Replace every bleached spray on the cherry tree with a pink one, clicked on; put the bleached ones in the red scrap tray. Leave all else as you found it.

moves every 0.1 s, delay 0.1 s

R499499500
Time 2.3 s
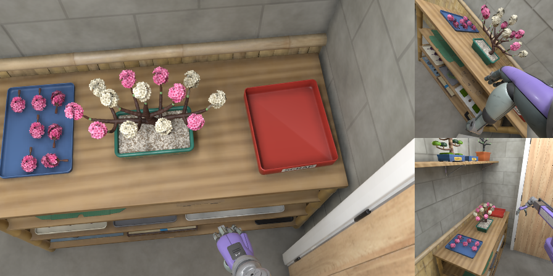C567 R511781290500600500461500592093t515490622i521603619m504605623r487605619l472601598e504732254

hold
Ri501500500r500493502l500498501
Ri502500500m501500500r500464501l501481507
Rm502500500r501441485l504457503
Ri502500500m502500500r503437465l509439482
Rr505459461l509450468
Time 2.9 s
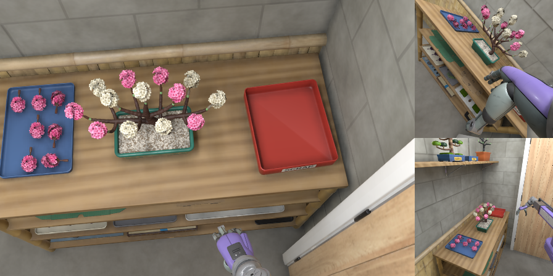C567 R511781290500600500461500592093t515490622i523603619m505605623r487560616l473573605e504732254

Rr503482470
Rr501497490l503491483
Rr500499497l502498494
Rr500499498 B501497500
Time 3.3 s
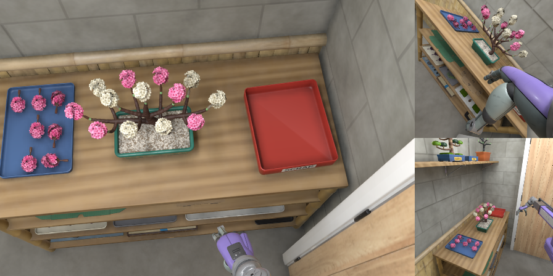C567 R511781290500600500461500592093t515490622i524603619m506605623r491532582l481533573e504732254

Rr500499496l501500498 B504488500
B509476500
Rr500500498 B514465500
B518455500
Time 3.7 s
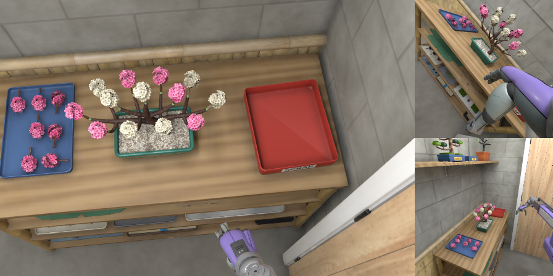C567 R516780295500600500461500592093t515490622i524603619m506605623r491531579l482533571e510732260

Rr500500499 B520448500
B522442500
B524438500
B524438499
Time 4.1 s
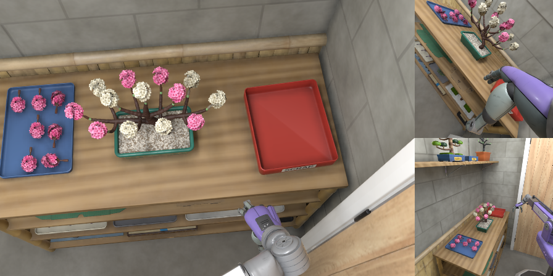C567 R533780312500600500461500592093t515490622i524603619m506605623r491532579l482533570e529732278

B523440499
B522444500
B519450500
B516459500
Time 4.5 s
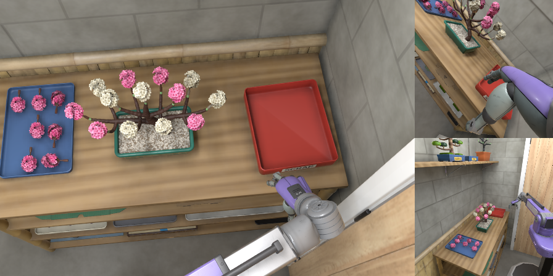C567 R553781330500600500461500592093t515490622i524603619m506605623r491532579l482533570e547732295

B512470500
B507481500
hold
hold
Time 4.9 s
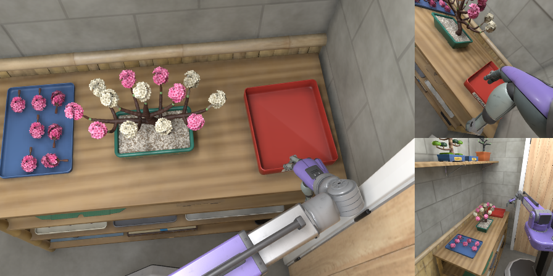C567 R562781339500600500461500592093t515490622i524603619m506605623r491532579l482533570e554732302

hold
hold
hold
hold
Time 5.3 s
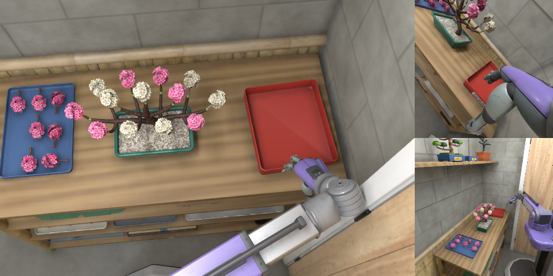C567 R562781338500600500461500592093t515490622i524603619m506605623r491532579l482533570e554732302

hold
R493499511t500502500i500499501m500498500
R486498524t500506500i500496502m500494500
R477496539500501500500t500509500i500492502m500491500
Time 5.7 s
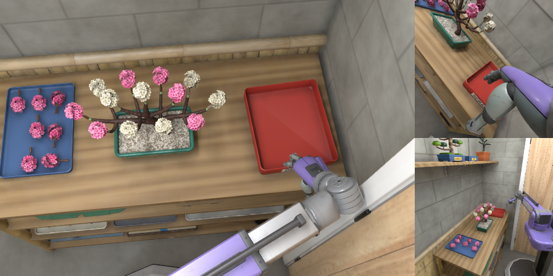C567 R559780342500600500461500592093t515492622i524602620m506603623r491532579l482533570e552732305

R470494549500502499500t500511500i500490503m500489500
R463491556501503499500t500506500i500497501m501500500
R458487558502504499500t501520500i499491502m500489500r500499497l500499499
R456482557503505499500t500501500i500501500m500499500r500500499l500500501
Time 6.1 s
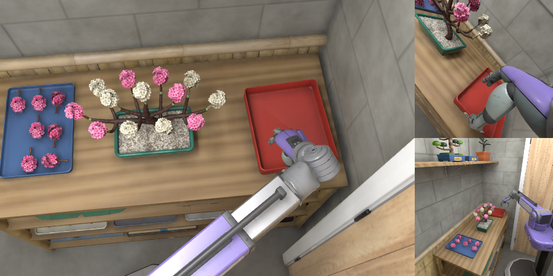C567 R546777363501600500465500594076t515504622i524594622m506596623r491531579l482532570e540729322

R456476554504507499500t500501500i500498501m500496500l500500501
R458467551505509498500t500501500i500496501m500497500l500500501
R459458546506511498500t501526496i499484501m500485498r500499496l501500498
R458455541503512498500t500498500i500499500m500499500r500500499l501500500
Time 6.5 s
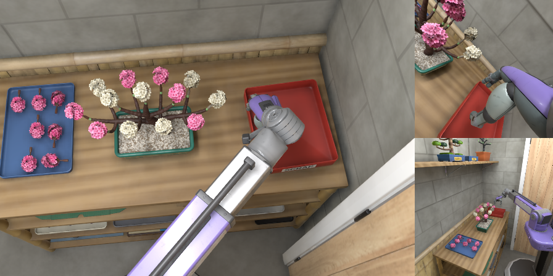C567 R530765384504600505476496597060t516512622i523587623m506587623r491531578l482532570e523720336

R456458536500511497500t499493500i500503500l500500501
R455473530498509496500r500500501
R457489523497506495500
R469503514
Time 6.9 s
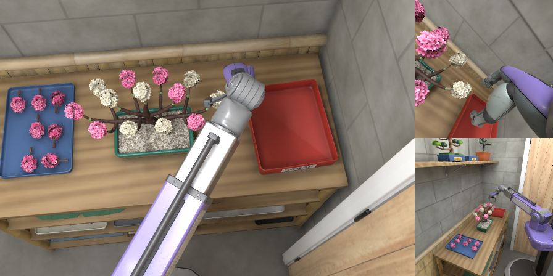C567 R512754397509600501488500599069t515506622i524590623m506590623r491531578l481532571e503710347

R485510505500501498500t500499500
R496509500501501500500
hold
hold
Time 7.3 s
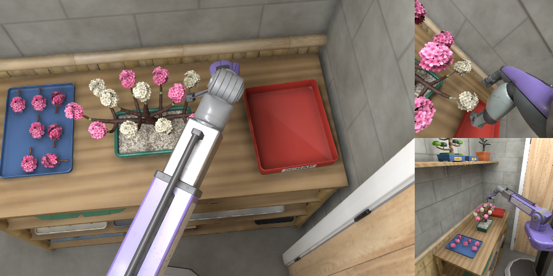C567 R509757398511599501490500600070t515505622i524590623m506590623r491531578l481532571e499712348

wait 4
R500499499
hold
hold
hold
R499508497t500504500i500498500m500497500
R498517495t500506500i500496501m500495500
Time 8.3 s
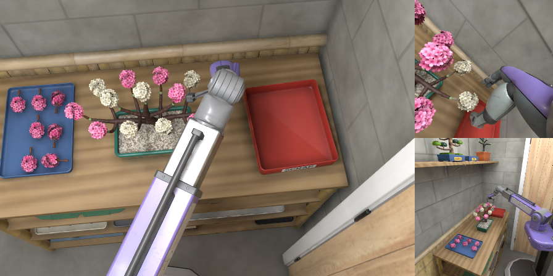C567 R509758398511599501490500599069t515505622i523590623m506590623r491531578l481532571e499713348

R497522495i500495500
R497520496i500495500m500495500
R497516498m500495500
R498510499500501500500t500501500i500496500m500495500
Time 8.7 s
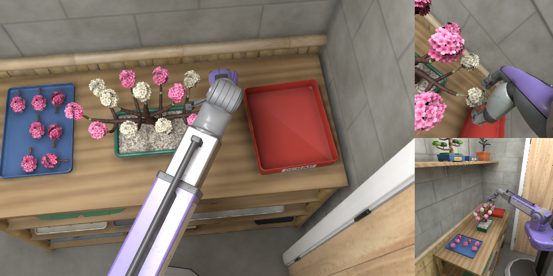C567 R508766396511599501490500599058t515511622i523584623m506584623r491531578l481532571e498720346

Rt500502500i500495500m500495500
R499501499t500503500i500495500m500495500
Rt500504500i500496500m500494500
Rt500504500i500495500m500494500
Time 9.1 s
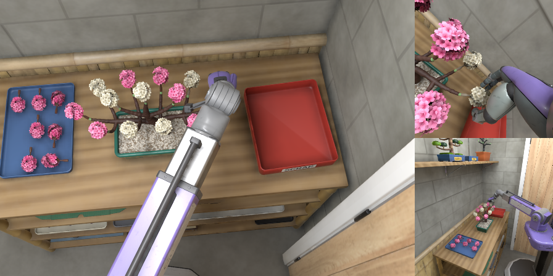C567 R507767396511599501491500600049t515513622i523578623m506577623r491531578l481532571e497721346

Rt500504500i500495500m500494500
Ri500495500m500494500
Rt500498500i500495500m500499500
Ri500495500
Rt501509498m500494498r500500499l501501500
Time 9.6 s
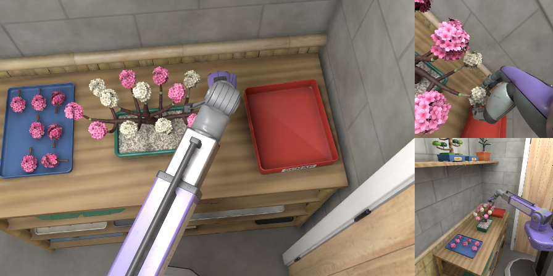C567 R507767396511599501491500600044t515514622i524573623m506574624r491531578l481532571e497721346

Rt502526493i499488497m500485495r500499496l501500497
Rt504539486i498481495m499479492l502499496
Rt504541484i498478494m499477491r500499496l502499496
Rt504541484i498477494m499476491r500499496l502500496
Rr500499496l502500496
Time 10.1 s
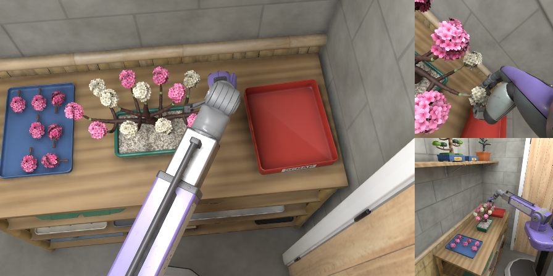C567 R507767396511599501491500600039t515518622i524572623m507572623r492530575l483531566e497721346

R501496500r500499496l501499496
R502493500r500499496l501499496
R505488500
R508483499r500499496l500500497
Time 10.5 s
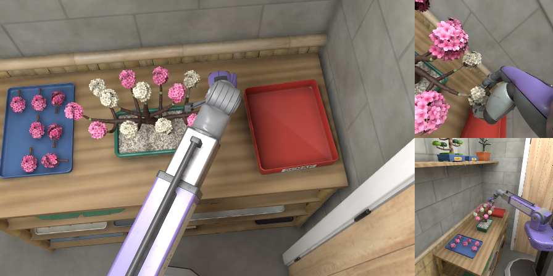C567 R508767397511599501491500600039t516517622i525571623m508571623r492529571l484530561e498720346

R507484499i496479494m497477490r500499496
R505489500
Rt505542482r500500496l500501498
hold
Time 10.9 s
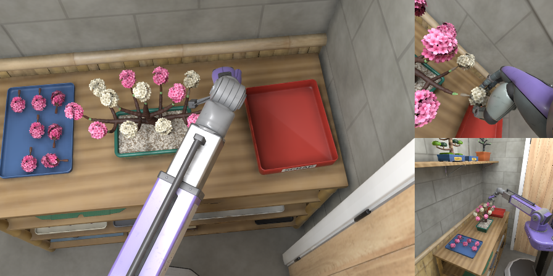C567 R510761397511599501491500600039t515517622i524571623m507571623r492528567l483530558e500716347

hold
R508505504501501502500t504539485i498481495m499479491r500500497
R516513509503502504500t503532489i499484497m499482493
R527522515505504507500t503528492i499487498m499484495
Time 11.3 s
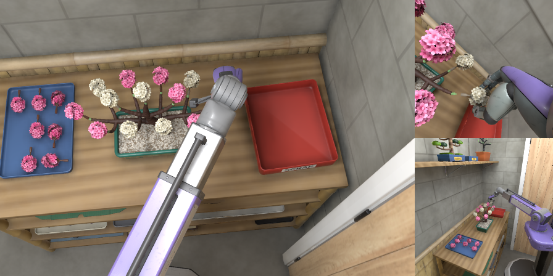C567 R512762398509600502492499600039t515517622i523571623m507571623r492528565l483531557e504718348

R534529519507506508500t502525493i499488498m499486495
R542535522509508509500t502523494i499489498m499487496
R544539523511509510500t501521495i499490498m499488496
R545542523512510511500t501520495m499489496
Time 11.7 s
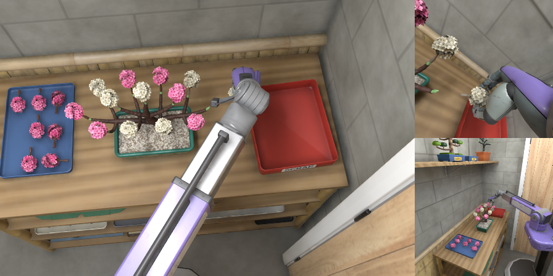C567 R524773405500600509499491600040t516517622i524571623m507571623r492528564l483531556e515728351

R544545522512510511500t501519496i499491499
R541548520513510511500m500490497
R536551518513510511500t501518496i499492499
R529555513511510511500
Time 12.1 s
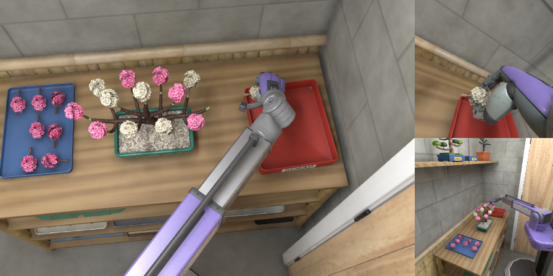C567 R543793415485595529517474595040t515516622i524571623m506571623r492528564l483531556e535754354

R522557509509508509500
R514549502506505506500
R509539498
R506527495t501517496
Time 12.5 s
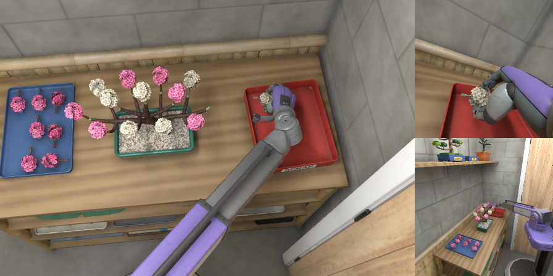C567 R550812419478589540528467590040t515516622i524571623m507571623r492528564l483531556e541772354

R504518496m499491497
R502508497
R501502499
hold
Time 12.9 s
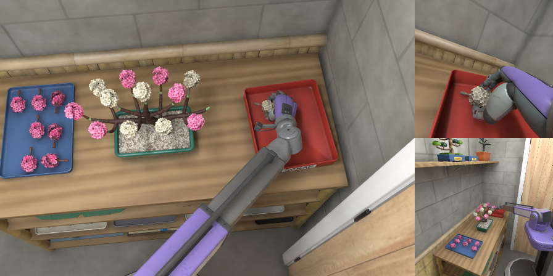C567 R552820417478589541529466590040t516516622i524572623m506571623r492528564l483531556e543780353

Rt499517497
hold
R499500500t499509499i500496500m500495499r500500499
Rt501500500i500501500m501500500r499500500
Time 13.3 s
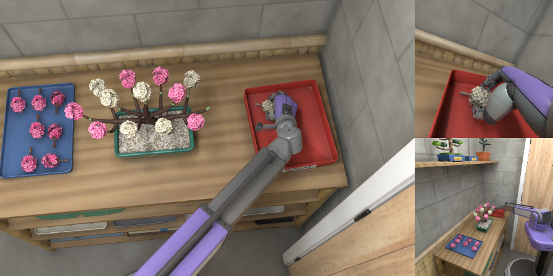C567 R552820417478589540529467590040t516516622i524571623m506571623r492528564l483531556e543780353

Rt501500500m500501500r499500500
Rt501499500i500501500r500500499
Ri500501500m499501500r501500500
Rt500499500i500501500
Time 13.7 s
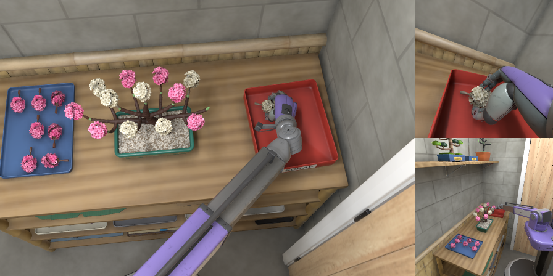C567 R552821418478589540529467590044t516515622i524574623m506573624r492528564l483531556e543780353

Rt500495500i500505500m500505500l500500501
Rt499492499i500510499m500510499r499501506l500500502
R500494499t499491500i500512500m500513500l499501507
R500487498t499491500i500512499m500513499r499502510l500500507
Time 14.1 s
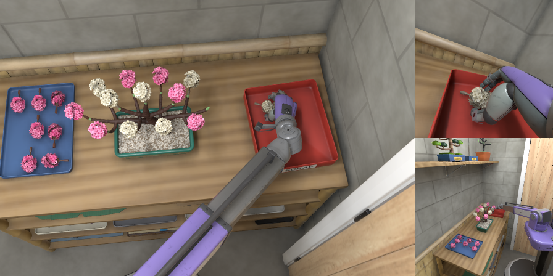C567 R552821418478589540529467590056t516509622i524580623m506580623r492529567l483531558e543779353

R499476497t499495501r499502508l500500510
R496465496499498498500t500498500r500502506l500500506
R487455497496495496500t500502500r500501503l500501506
R476447500492491492500l500501502
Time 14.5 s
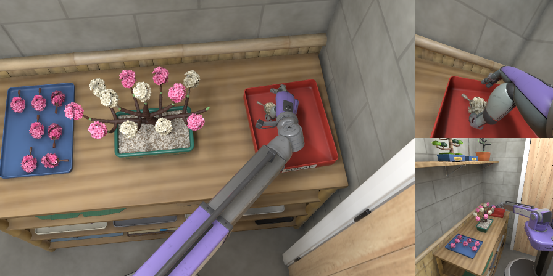C567 R552810416479590539527467590072t515503622i524590623m506590623r491531577l482531567e542768353

R465444502488488489500r500500501l500501502
R460444503486487488500l500501502
R456446504485488487500
R453446505485489487500
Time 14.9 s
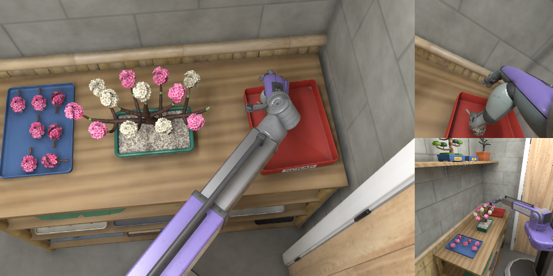C567 R538789417488597521508480598071t515504622i524590623m506590623r492531578l482532570e529742360

R450449505486491487500
R449451506486493487500
R448455505486494487500
R445457505486495486500
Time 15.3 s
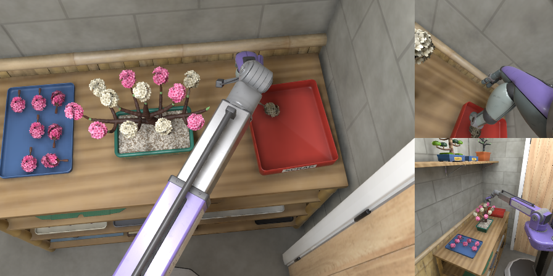C567 R519769418505600500495500600071t515505622i524590623m506590623r491531579l482532570e508719369

R442462504486497485500
R439467502486498484500
R443477499485499483500
R452489496485500483500
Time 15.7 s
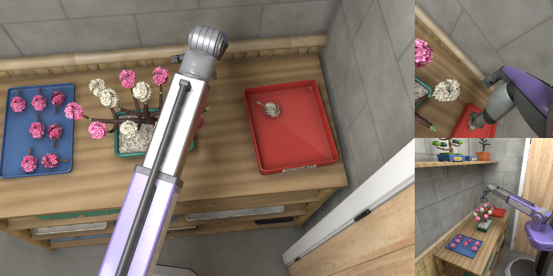C567 R497755419526595482493520598071t515505622i524590623m506590623r491531579l482532570e480705378

R469500495489500487500
R485508494494500493500
R497509494
R500505497499500500500
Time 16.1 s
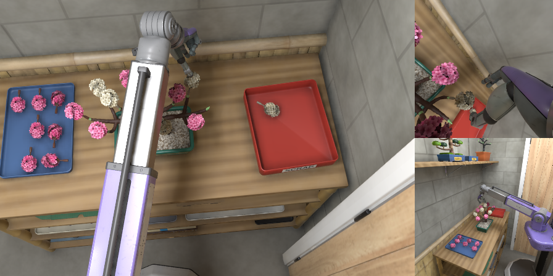C567 R487754417540587470498533594071t515505622i524590623m506590623r491531579l482532570e467706382

hold
hold
hold
hold
R502509496t500504500i500498500m500496500
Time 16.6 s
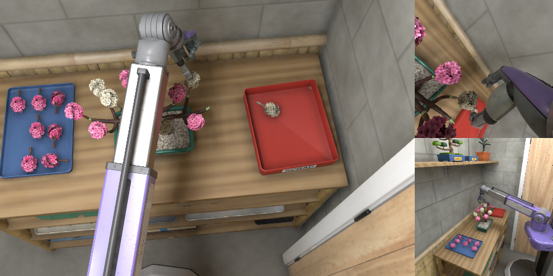C567 R487756416540586469498534594071t515505622i524590623m506590623r491531579l482532570e467707382

R504518492t500505500i500496500m500495500
R504522490500499501500i500495500m500495500
R504519491t500503500i500494500m500495500
R503515494t500502500i500494500m500495500
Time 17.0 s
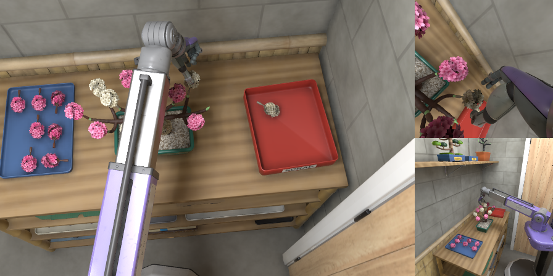C567 R488762414540587470497534594062t515509622i524586623m506586623r491531579l482532570e469713378

R502510496t500502500i500493500m500495500
Rt500502500i500494500m500495500
Rt500503500i500494500m500495500
R500499499t500504500i500495500m500496500
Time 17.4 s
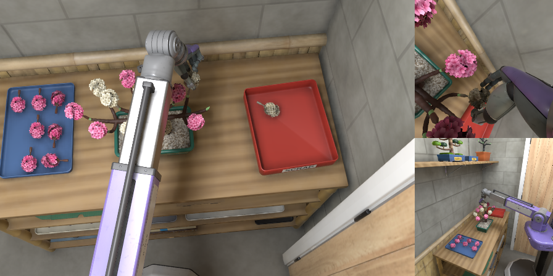C567 R488766412540587470496534594052t515512622i524578623m506580623r491531579l482532570e469716378

Rt500504500i500495500m500496500
Rt500499500i500496500m500496500
Ri500496500m500496500
Ri500496500m500496500
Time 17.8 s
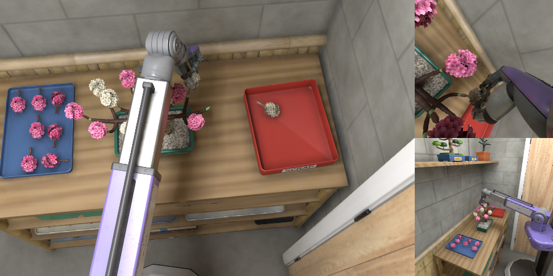C567 R488766412540587470496534594045t515513622i524572623m506575623r491531579l482532570e469716377

Ri500496500m500496500
Ri500501500m500496500
Rm500496500
Rt500503500i500498500m501500500
Rt501518497i499490499m500493498r500499497l501500499
Rt502533491i498482496m500485494r500499496l501499496
